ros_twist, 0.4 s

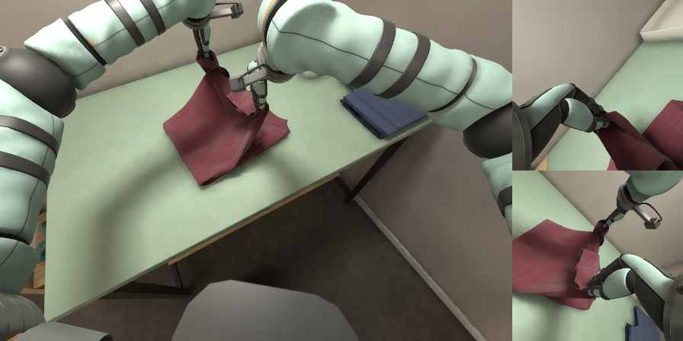R 525 67 187, 0 0 -100, 89 46 0, 0, tips 11 34 105, 18 41 105, 3 42 105. L 708 240 187, 7 5 -100, -85 -52 -9, 0, tips 11 -29 106, 18 -42 105, 4 -42 107. Base. Camera 182 13 477, 52 11 -85, 15 -99 -3

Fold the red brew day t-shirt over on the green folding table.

right_twist: {linear: {x: 0.020, y: -0.018, z: -0.033}, angular: {x: 0.00, y: 0.00, z: 0.00}}
right_gripper: {position: 0.001}
right_thumb: {thumb_x: 0.000, thumb_y: 0.000, thumb_z: 0.000}
right_index: {index_x: 0.000, index_y: 0.000, index_z: 0.000}
right_middle: {middle_x: 0.000, middle_y: 0.000, middle_z: 0.000}
left_twist: {linear: {x: 0.018, y: -0.022, z: -0.034}, angular: {x: 0.00, y: 0.00, z: 0.00}}
left_gripper: {position: 0.000}
left_thumb: {thumb_x: 0.000, thumb_y: 0.000, thumb_z: 0.000}
left_index: {index_x: 0.000, index_y: 0.000, index_z: 0.000}
left_middle: {middle_x: 0.000, middle_y: 0.000, middle_z: 0.000}
cmd_vel: {linear: {x: 0.000, y: 0.000}, angular: {z: 0.000}}
